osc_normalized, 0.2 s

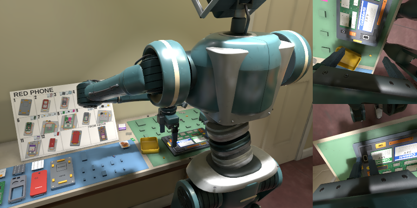R 269 -128 40, 1 0 -100, -1 100 0, 20. L 265 94 81, 0 0 -100, -100 0 0, 110. Base. Camera -518 461 656, 84 -34 -44, -37 -93 0

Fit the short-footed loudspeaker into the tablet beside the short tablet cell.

[0.203, -0.006, 0.055, 0.000, -0.002, -0.068, 0.15, 0.000, 0.000, 0.000, 0.000, 0.000, 0.000, -1.00, 0.000, 0.000, 0.000]
